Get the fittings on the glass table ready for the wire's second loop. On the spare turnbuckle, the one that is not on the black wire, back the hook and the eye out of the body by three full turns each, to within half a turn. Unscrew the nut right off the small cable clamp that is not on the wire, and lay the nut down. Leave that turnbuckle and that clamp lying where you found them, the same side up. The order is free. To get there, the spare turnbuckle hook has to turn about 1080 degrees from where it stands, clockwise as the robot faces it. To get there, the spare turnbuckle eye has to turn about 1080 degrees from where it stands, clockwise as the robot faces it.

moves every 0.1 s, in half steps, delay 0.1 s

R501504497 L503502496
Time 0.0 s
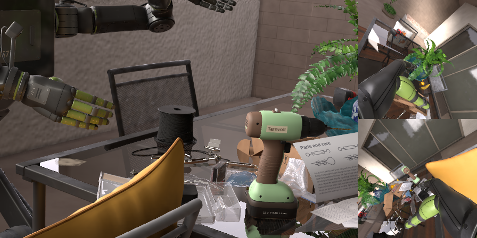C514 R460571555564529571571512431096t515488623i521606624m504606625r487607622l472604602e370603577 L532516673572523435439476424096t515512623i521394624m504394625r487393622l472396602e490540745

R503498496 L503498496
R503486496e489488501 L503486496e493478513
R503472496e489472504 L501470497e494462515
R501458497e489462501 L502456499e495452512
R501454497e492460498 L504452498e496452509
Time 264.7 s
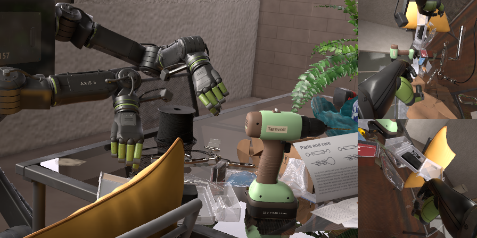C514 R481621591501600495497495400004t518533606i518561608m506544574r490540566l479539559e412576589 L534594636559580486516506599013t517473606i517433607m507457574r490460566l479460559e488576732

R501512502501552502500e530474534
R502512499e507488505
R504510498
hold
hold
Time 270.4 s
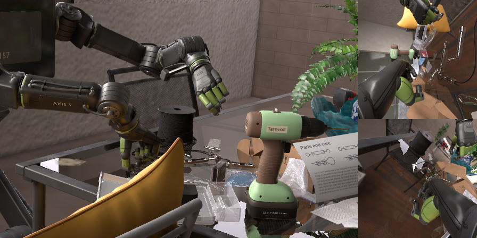C514 R482621591503600502566497575004t518533606i518560608m507543568r490541559l478540553e394570566 L534594636558580486516506599013t517473606i517433607m507457574r490460566l479460559e488576732

R501500497502576499500m500500502
R501502497502572499500m500500502r500500502l501499504
R501504497502570499500m499500502r500500502
R501504497503572501500r500500502
R501502497502574499500r500500502
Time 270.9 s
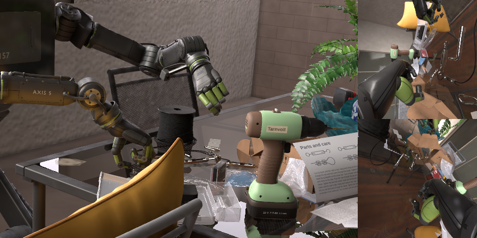C514 R481620591504600500599496516004t518533606i518561608m506543573r490540565l479539559e386568561 L534594636559580486516506599013t517473606i517433607m507457574r490460566l479460559e488576732

R501504497500578500500
R501504497500592500500
R501504497500604500500
R502502499500608500500
R501504497500610500500
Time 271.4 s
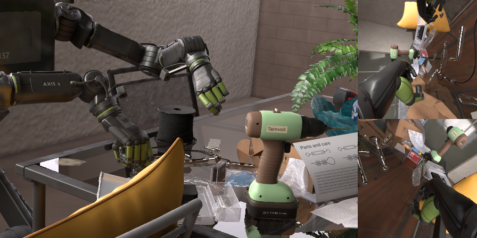C514 R481620591504600497578495437004t518533606i518561608m506543573r490540566l479539559e396574570 L534594636559580486516506599013t517473606i517433607m507457574r490460566l479460559e488576732

R502506499501610502500e576512577
R500506500499610503500
R501508502499608503500e570494587
R499514503502594504500e563474573
R501514502500556504500e534474541
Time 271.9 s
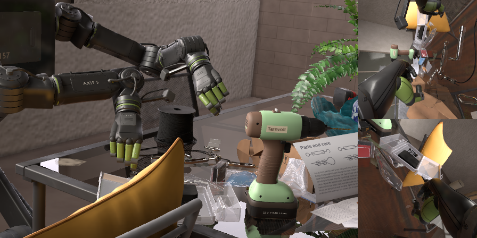C514 R480621591500600495489495401004t518533606i518561608m506543573r490540566l479539559e415574592 L534594636558580486516506599013t517473606i517433607m507457574r490460566l479460559e488576731

R502512499e507488510
R503510496500502500500e498498492
hold
hold
hold
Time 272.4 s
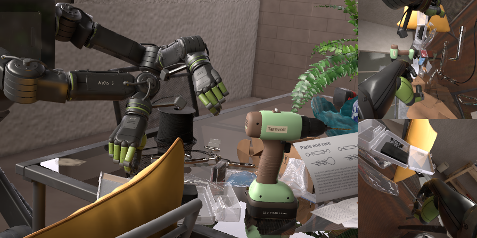C514 R480622591499600495474494404004t518533606i518561608m506543573r490540566l479539559e417572594 L534594636559580486516506599013t517473606i517433607m507457574r490460566l479460559e488576731

R505504502t500504500i501495500
Re497492490
Ri501495500
Ri500495500
Ri500495500m500500501
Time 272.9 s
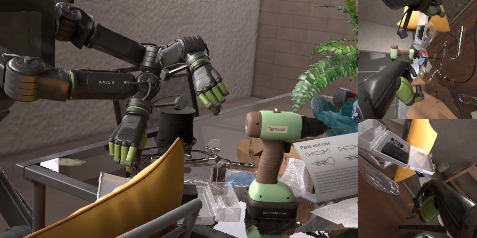C514 R480622592499600495474494404000t518537606i519556608m506543574r490540566l479539559e417571594 L534594636559580486516506599013t517473606i517433607m507457574r490460566l479460559e488576731

Rt500498499i500499499
Rt500501499i501498498m500500499r500500499l500501499
Rt500502498m500500497r500500497l500501498
R505506497t500503499i500496499l501500497
R505506497500496500500m500500497r500500497l501500497e494492485
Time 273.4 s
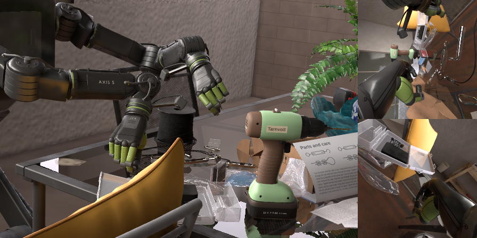C514 R480622592499600495474495404000t518536605i519554607m506543572r490540564l479539558e417571594 L534594636558580486516506599013t517473606i517433607m507457574r490460566l479460559e488576731

R504506498500480500500m500500497r500500497e488482466
R503508496501458502500i501497498l500501498
R502508495501434502500m500501498r500501498e458484427
R502508495501416502500m500501498e445480416
R501508497501402502500e433486414
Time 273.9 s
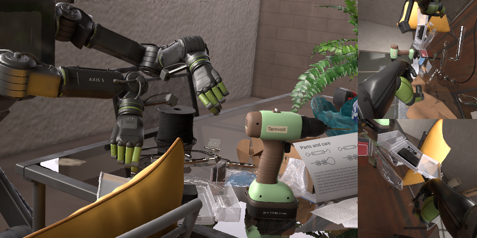C514 R481622591501600494520494402000t518536605i519554607m506544568r490541560l479540555e410567581 L534594636559580486516506599013t517473606i517433607m507457574r490460566l479460559e488576731

R503506496503394501500
R503506496502388499500
R503506496500386500500
R504506498500394500500e435472447
R504506498502406499500
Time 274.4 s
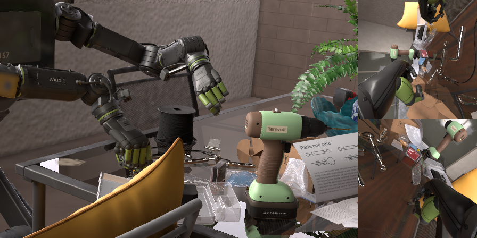C514 R481622591504600497593495465000t518536605i519554607m506544567r490541560l479540555e392563563 L534594636559580486516506599013t517473606i517433607m507457574r490460566l479460559e488576732

R504506498502416499500
R504506495502428499500
R505506493500438500500
R505506493500442500500
R506506494500442500500
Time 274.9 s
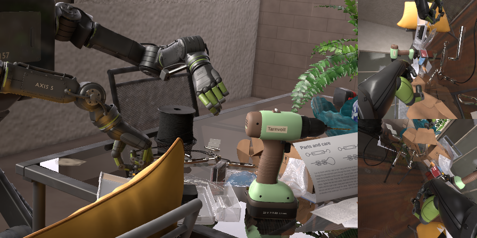C514 R482622591504600501595496530000t518536605i519554607m506544567r490541560l479540555e389559560 L534594636559580486516506599013t517473606i517433607m507457574r490460566l479460559e488576732

R506504494500438500500
R507504496500436500500e511540517
R507504496500434500500e522552529
R507506496500432500500t501504499i500496499r500501499l500500499e536536537
R509508495500428500500
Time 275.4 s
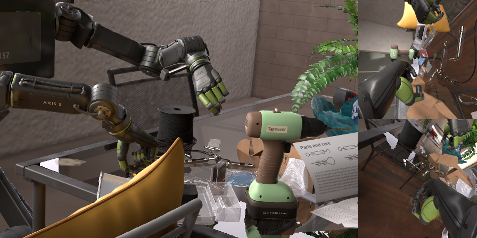C514 R482622592503600504561495579000t518536606i519554607m506544567r490541560l479540554e397570569 L534594636559580486516506599013t517473606i517433607m507457574r490460566l479460559e488576732

R511508494498426501500t501505498i501495498m500500498r500501498l500501498
R511508494497444499500
R510508493498474501500t501506497i501495497m500500497r500501497l500501498
R509508491498494501500
hold
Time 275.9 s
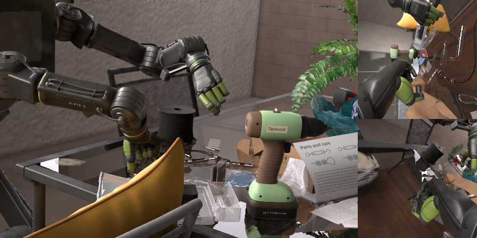C514 R482622592502600505526495596000t518536606i519554608m506544564r490543557l478541552e411567582 L534594636558580486516506599013t517473606i517433607m507457574r490460566l479460559e488576732

Rm500501499
Rt500503499i500497499
R509506491t500499500i501500500m500500501
R509504491t500497500i500502500m500499501
R510502490t500495501i500505500
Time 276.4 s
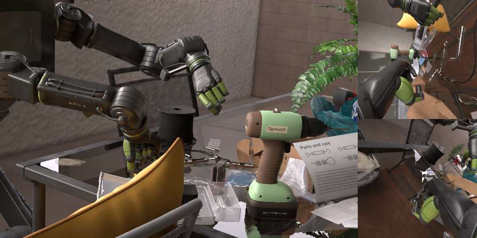C514 R482622592502600505526495596000t518536606i520554607m506544564r490543557l478541551e410567581 L534594636558580486516506599013t517473606i517433607m507457574r490460566l479460559e488576732

R509500491498520501500t500496500i499506500r500500501l500500501
R505496493500550500500t500499500i499505500m500499505r500499502l501498503
R499494494502570499500t500501500m500500506r500498506l501498505
R499494494502578499500m500499507r500499504l500499504e405500422
R500498496502580499500m500500505r500500504l500500503
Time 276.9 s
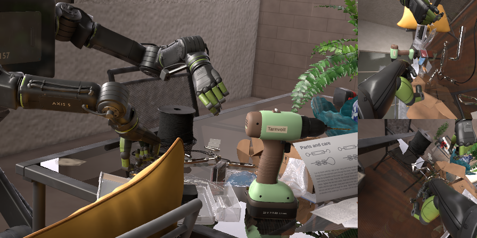C514 R482620591503600502567497574004t518533606i518561608m506543570r490541561l479539556e395570568 L534594636559580486516506599013t517473606i517433607m507457574r490460566l479460559e488576732

R501500497502578499500m500500502r499500503l500500502
R500504500502572499500m500500502
R502504499504570498500m500501502r500500502l500500502e465492478
R501502497503572501500r500500502
R501502497503572501500
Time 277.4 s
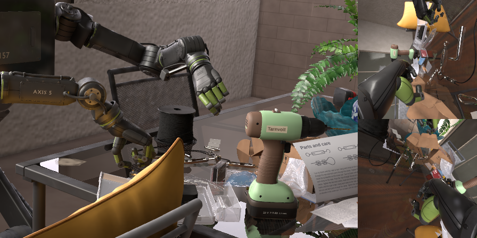C514 R481620591504600500599496514004t518533606i518561608m506544574r490541565l478539559e386568561 L534594636559580486516506599013t517473606i517433607m507457574r490460566l479460559e488576732

R501502497500574500500r500499501l501500501
R501504497500586500500
R503504496500600500500
R504504498500608500500e557518546
R502504499500610500500
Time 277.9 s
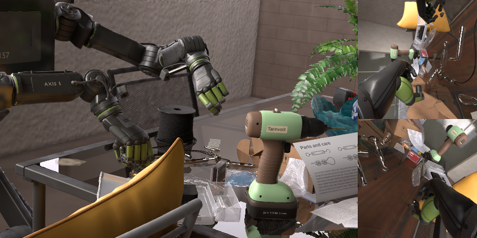C514 R481620591504600498576495436004t518533606i518561608m506544574r490540566l479539560e395573569 L534594636559580486516506599013t517473606i517433607m507457574r490460566l479460559e488576732

R502504499498610501500
R500506500499612503500e574508582
R500508500499608503500
R501512502499602503500e565480581
R501514502502572504500e546474555
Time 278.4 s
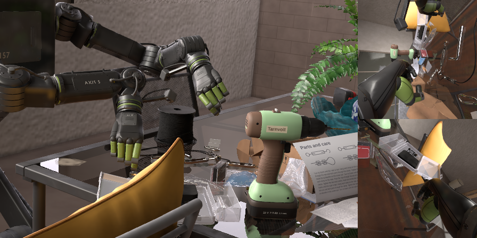C514 R481621591500600495487495401004t518533606i518561608m506544574r490540566l479539560e414574591 L534594636558580486516506599013t517473606i517433607m507457574r490460566l479460559e488576732

R502512499501530502500e518480515
hold
hold
R504506498
hold
hold
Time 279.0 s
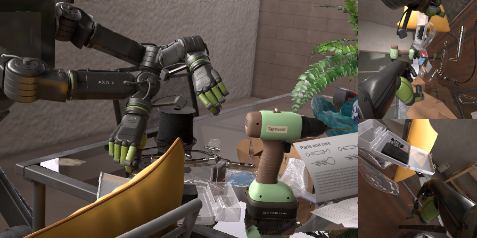C514 R480622591499600495474495404004t518533606i518561608m506544574r490540566l479539560e417572594 L534594636559580486516506599013t517473606i517433607m507457574r490460566l479460559e488576731

hold
R502504499t500505500i500495500
R500504500e498494488
R502504499500502500500
Ri501495500
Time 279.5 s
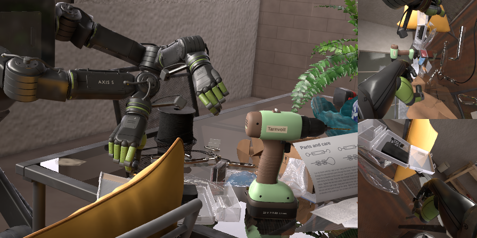C514 R480622592499600495474495404000t518537606i518557608m506544574r490540566l479539560e417571594 L534594636559580486516506599013t517473606i517433607m507457574r490460566l479460559e488576732

Rt500496500i500499500
Rt500499499i500498499m500500499r500500499l500500499
Rt500501498i500498498m500500497r500500497l500500498
Rt500504498i501496498l500500497
R504506498m500500497r500500497
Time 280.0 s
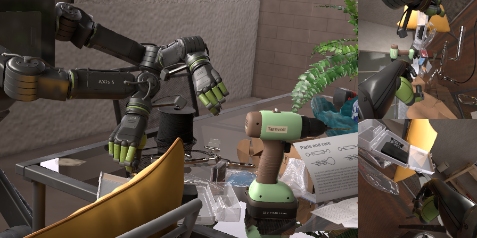C514 R480622592499600495474495404000t518536605i519554607m506544572r490540564l479539558e417571594 L534594636558580486516506599013t517473606i517433607m507457574r490460566l479460559e488576732

R504508498500496500500m500500497r500500497l500500498e493492483
R504508498500478500500t500503499i500496498m500500497l501501498e488482466
R503508496501458502500t500504499m500500497r500500497l501501498e472480445
R502506495501434502500t501505498i501495497m500500497l501501498e459484429
R502506495501416502500i501494497m500500497r500501497l500500498
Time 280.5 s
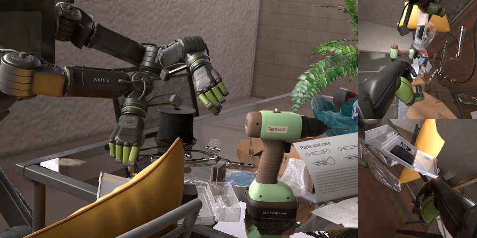C514 R481622592500600495503495400000t518537605i519554607m506544567r490540560l479540554e413567585 L534594636558580486516506599013t517473606i517433607m507457574r490460566l479460559e488576731

R502508495501402502500
R502506495500394500500m500500497r500501498l500500498
R502506495500388500500
R503506496501386502500e418474429
R504506498502394499500m500501499r499501499l500501499
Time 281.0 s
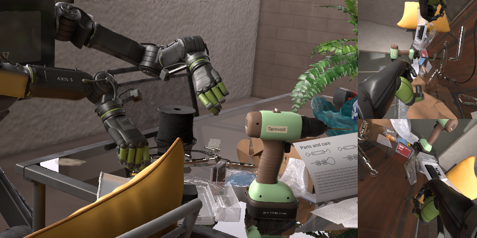C514 R481622591503600497585495448000t518536606i519554607m506544564r490541557l479540552e395563565 L534594636559580486516506599013t517473606i517433607m507457574r490460566l479460559e488576732

R504506498502406499500
R503506496500416500500e465468473
R504506495500428500500
R504506495502438499500
R505506493502442499500
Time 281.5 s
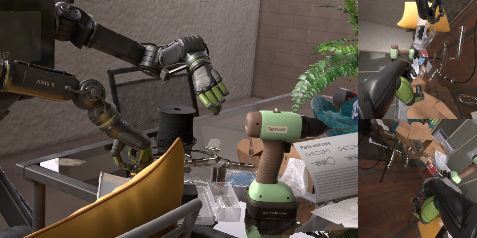C514 R481622591504600500598496519000t518536606i519554607m506545563r490542557l478541551e389558560 L534594636559580486516506599013t517473606i517433607m507457574r490460566l479460559e488576732

R505506493500442500500
R506506494500438500500
R507504496500436500500e509542516
R507504496500436500500e516550525
R507506496500434500500e533542536
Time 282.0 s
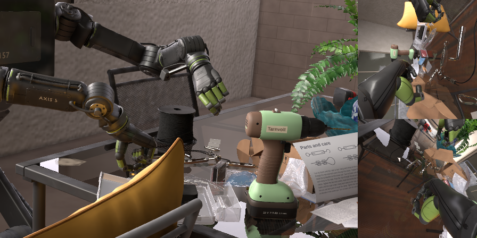C514 R482622592503600504567495574000t518536606i519554607m506545563r490542557l478541551e394568566 L534594636559580486516506599013t517473606i517433607m507457574r490460566l479460559e488576732

R509506495498428501500e549518548
R511508494497426499500e566488555
R511508494497442499500
R508508493498472501500
hold
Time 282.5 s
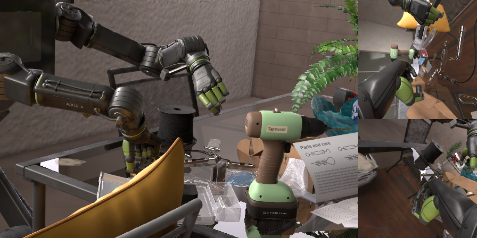C514 R482622592502600505527495596000t518536606i519554607m506545563r490542557l478541551e410567581 L534594636558580486516506599013t517473606i517433607m507457574r490460566l479460559e488576732

hold
R509508491
hold
hold
R509506491t500503499i501497499
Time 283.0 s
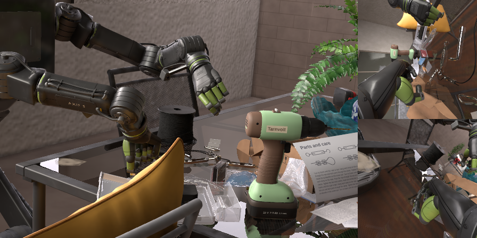C514 R482622592502600505527495596000t518536606i519554607m506545563r490542557l478541551e410567581 L534594636559580486516506599013t517473606i517433607m507457574r490460566l479460559e488576732

R509504491t500501500i500499500
R509502491t500498500i500502500
R510502493500504500500t500496500i499504500
R505498493500530500500i499505500m500500501
R503494494501560502500t500498500i499505500m500499505r500499504l500499504
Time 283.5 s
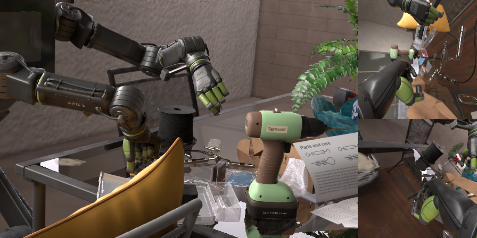C514 R483621592502600504535496593003t518533606i518557608m506545563r490542557l478541551e406568577 L534594636558580486516506599013t517473606i517433607m507457574r490460566l479460559e488576732

R499494494502576499500m500498507l500499503
R500498496502580499500m500498508l501498506
R500500496502578499500m500500506r500499505l501499504e424486444
R499502498502576499500r500499505l501499504
R499502498502574499500e454490470
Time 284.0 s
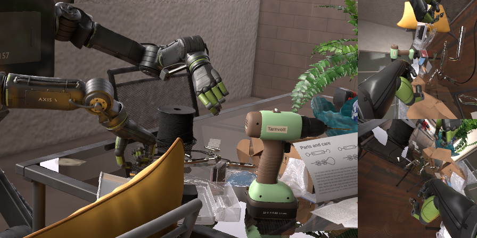C514 R482620591504600501588496546004t518533606i518561608m507543573r490540564l479539558e388569563 L534594636559580486516506599013t517473606i517433607m507457574r490460566l479460559e488576732

R502502499502572499500m500500501r500500502
R501504497502574499500m500500501l500500501
R501502497502576499500
R501504497502582499500
R501504497500596500500
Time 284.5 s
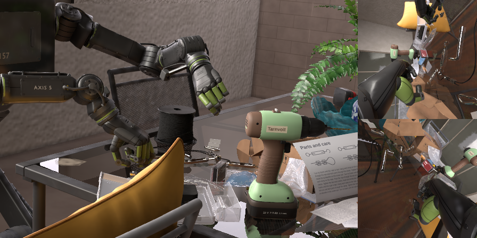C514 R481620591505600499597495478004t518533606i518561608m507543574r490540566l478539560e387572563 L534594636559580486516506599013t517473606i517433607m507457574r490460566l479460559e488576732

R501504497501606502500e552518542
R502504499500610500500
R502504499498610501500
R502506499499610503500e577510579
R500508500501610502500
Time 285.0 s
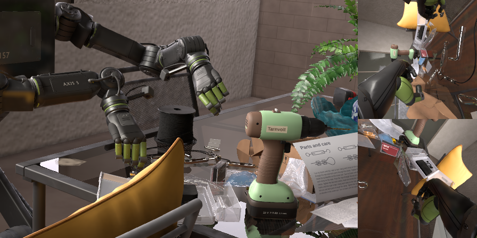C514 R481620591503600496534495406004t518533606i518561608m507543574r490540566l478539560e405577580 L534594636559580486516506599013t517473606i517433607m507457574r490460566l479460559e488576732

R501508502501606502500e569490585
R502512504500586504500e559464566
R501512502500548504500e532466530
R501512497e505486502
hold
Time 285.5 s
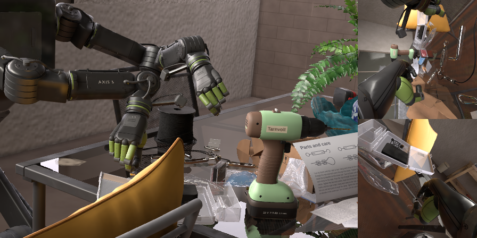C514 R480622592499600495474495404004t518533606i518561608m507543574r490540566l478539560e417572594 L534594636558580486516506599013t517473606i517433607m507457574r490460566l479460559e488576731

R504506498
R504506500500500500500
hold
hold
Rt499504501i500495501
R504504498
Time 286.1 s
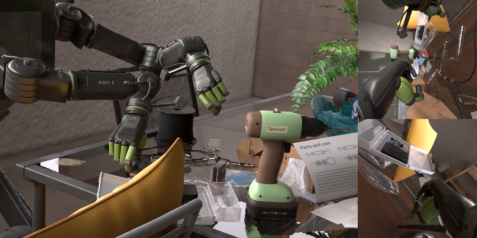C514 R480622592499600495474495404004t518533606i518561608m507543574r490540566l478539560e417572594 L534594636558580486516506599013t517473606i517433607m507457574r490460566l479460559e488576731

Ri501495500e496494489
Rt500502500i501494499
hold
Rt500498499i500499499
Rt501501498i501498498m500500499r500500499l501500499
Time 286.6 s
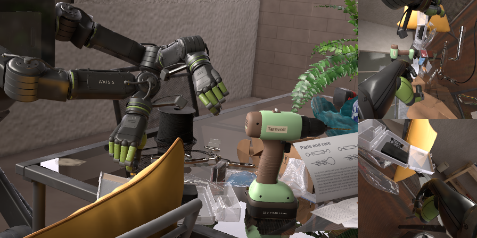C514 R480622592499600495474495404000t517536607i519554609m507543574r490540566l478539560e417571594 L534594636559580486516506599013t517473606i517433607m507457574r490460566l479460559e488576731

Rt501503498m500500497r500500497l501500497
Rt501504498i501497499
Ri500497499m500500497r500500497
Rm500500497r500501497l500501498
Rt500504498i500496498m500500497l500500498
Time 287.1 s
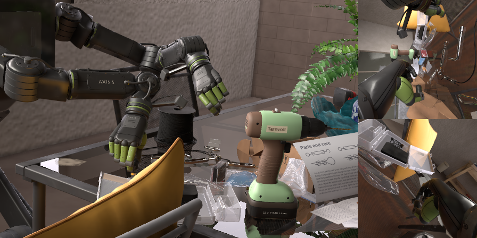C514 R480622592499600495474495404000t518536606i519554608m507543570r490540562l479539557e417571594 L534594636559580486516506599013t517473606i517433607m507457574r490460566l479460559e488576731

Rt500505498i500495498m500500497r500500497l500501498
Rt501506497i501494497m500500497r500501497l501501498
R504506498
R504508498m500500497r500501498l500501498e496494489
R504508498500492500500e493488479
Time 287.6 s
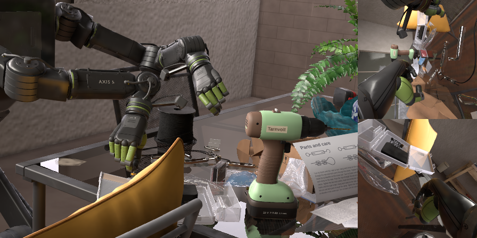C514 R480622592499600495474495404000t518536606i519553608m507544566r490542558l479541554e417571594 L534594636559580486516506599013t517473606i517433607m507457574r490460566l479460559e488576731

R504508498500472500500m500501498r500501498l500500498e482482458
R503508496501450502500e469482439
R502508495501428502500e454484425
R502508495501412502500e441484416
R502508495503400501500e427488412
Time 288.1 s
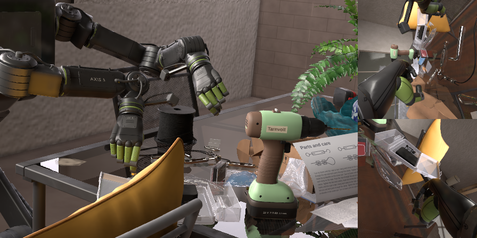C514 R481622591501600494517494402000t518536606i519553608m507545564r490542556l478541551e409566580 L534594636558580486516506599013t517473606i517433607m507457574r490460566l479460559e488576731

R503508496503392501500
R503508496500386500500
R501506497500386500500e420472432
R501506497500398500500
R504508498502408499500
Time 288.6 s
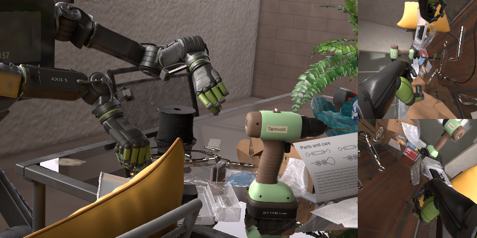C514 R481622591504600497592495461000t518536606i519553608m507545563r490542556l478541551e391562562 L534594636559580486516506599013t517473606i517433607m507457574r490460566l479460559e488576732

R504506498502418499500
R504506495502432499500
R504506495500440500500
R506506494500440500500
R506506494500440500500
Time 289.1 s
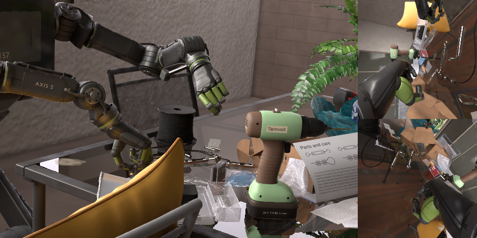C514 R482622591504600500596496528000t518536606i519553608m507545563r490542556l478541551e389559561 L534594636559580486516506599013t517473606i517433607m507457574r490460566l479460559e488576732

R506506494500440500500
R506506494500436500500e512542518
R507506496500436500500e522550529
R507506496500432500500e536530537
R507508496498428501500
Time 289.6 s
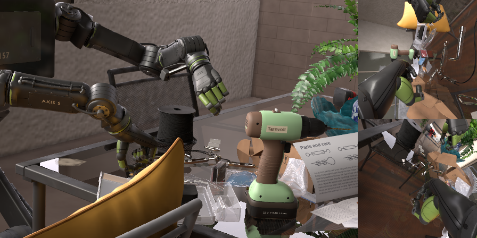C514 R482622592503600504565495576000t518536606i519553608m507545563r490542556l478541551e397570569 L534594636559580486516506599013t517473606i517433607m507457574r490460566l479460559e488576732

R511508494498428501500
R511508494498450501500
Rt500506498m500501499l500501499
R507508492498496501500
hold
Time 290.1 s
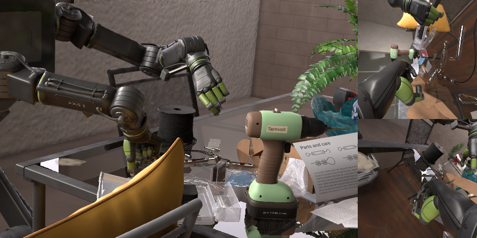C514 R483622592502600505527495596000t518536606i519553608m507545563r490542556l478541551e410567581 L534594636558580486516506599013t517473606i517433607m507457574r490460566l479460559e488576732

hold
R509506491t500503499i500497499
R509504491t501500500i500499500
Rt500498500i500502500
R508502493500506500500t500495500i500505500
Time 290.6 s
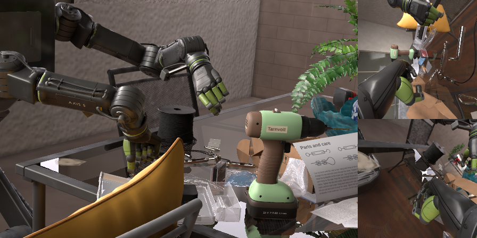C514 R482622592502600504526496596000t517536606i519553608m507545563r490543556l478542551e410567581 L534594636558580486516506599013t517473606i517433607m507457574r490460566l479460559e488576732

R505498493501532502500
R502494495501560502500t500499500i499505500m500499504r500499502l501498502
R499494494502574499500i499503500m500499506r500498506l501498505
R500498496502578499500t500501500l500499504e410496431
R501500497502578499500i500501500m500500506r500499503l500499503
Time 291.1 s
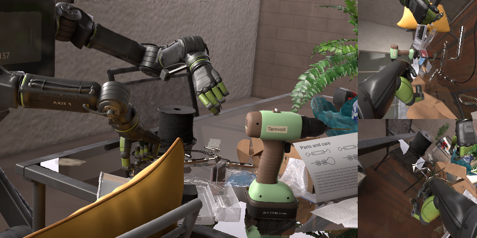C514 R482620591503600503566496575004t517533606i518560608m507544567r490541560l479540554e394570566 L534594636559580486516506599013t517473606i517433607m507457574r490460566l479460559e488576732

R502500499502576499500m500500502r500500502l500499504
R499502498502572499500m500500502r500500502e456484469
R499502498502570499500m499500502l500500503
R501504497502570499500r500500502
R504504498502574499500m500500502r500500502
